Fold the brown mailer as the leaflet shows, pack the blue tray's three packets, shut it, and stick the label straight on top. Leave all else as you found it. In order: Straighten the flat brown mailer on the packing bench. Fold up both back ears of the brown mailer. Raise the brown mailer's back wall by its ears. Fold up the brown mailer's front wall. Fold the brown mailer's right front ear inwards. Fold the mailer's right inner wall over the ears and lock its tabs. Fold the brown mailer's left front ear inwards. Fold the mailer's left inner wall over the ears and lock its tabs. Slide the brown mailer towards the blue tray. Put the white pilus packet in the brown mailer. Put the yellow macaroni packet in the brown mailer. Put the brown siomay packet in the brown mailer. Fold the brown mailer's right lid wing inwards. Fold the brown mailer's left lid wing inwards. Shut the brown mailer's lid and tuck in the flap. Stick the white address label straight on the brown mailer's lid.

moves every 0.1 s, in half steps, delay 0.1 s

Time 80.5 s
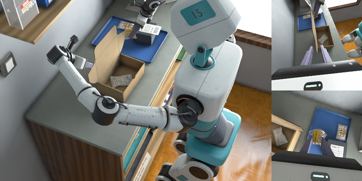C551 R492836623460591512528500596040e592768631 L441798534529578556589500453034e469760440

R468502398499510498500e428470480
R462502399499510498500e417470472
R460502400497510499500e414472465
R460502400498510501500e415472457
R458502401498510501500
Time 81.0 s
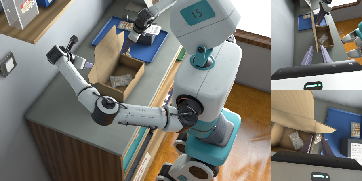C551 R483836595463591516538500592040e573760624 L441798534529578556589500454034e469760440

R458502401500510500500
R463510406500510500500
R470536420498508501500
R477566444498506501500
R487584470e455534475
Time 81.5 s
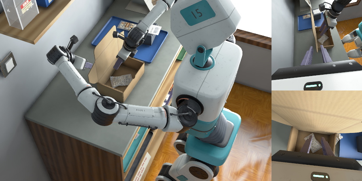C551 R473842570464591519547500588040e549757609 L441798533529578556589500454034e469760440

R495588491e473534490
R500572500
R501552502
R501526502
hold
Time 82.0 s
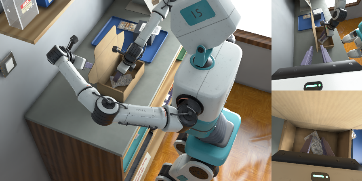C551 R472860568464591519547500588040e541766606 L441798534529578556589500454034e469760440

hold
R500500500
hold
hold
hold
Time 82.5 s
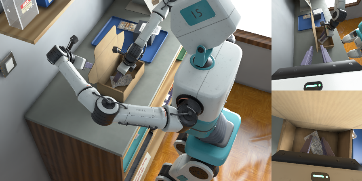C551 R472861568464591519547500588040e541767606 L441798534529578556589500454034e469760440

hold
hold
hold
hold
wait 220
R487488489 L491500484
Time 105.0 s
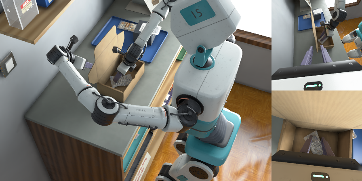C551 R472861568464591519547500588040e541767606 L441798534529578556589500454034e469760440

R471476475 L481500464
R462480451 L469500444e505502474
R461492433 L464500435
R466500439 L471500443
R474500452 L477500458
